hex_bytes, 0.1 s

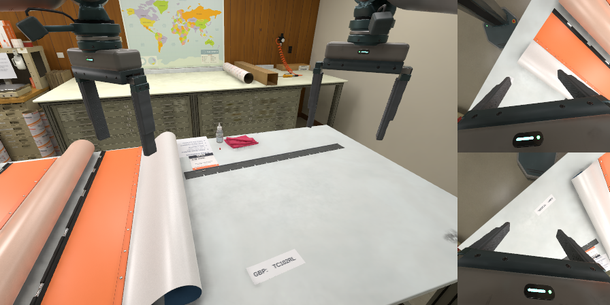R 252 185 452, 0 100 0, -87 0 49, 128. L -209 192 400, 0 100 0, -87 0 49, 128. Head 29 29. Camera 671, 0 48 88, 100 0 0

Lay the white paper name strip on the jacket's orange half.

800800800800800800000800800800800800800000800800
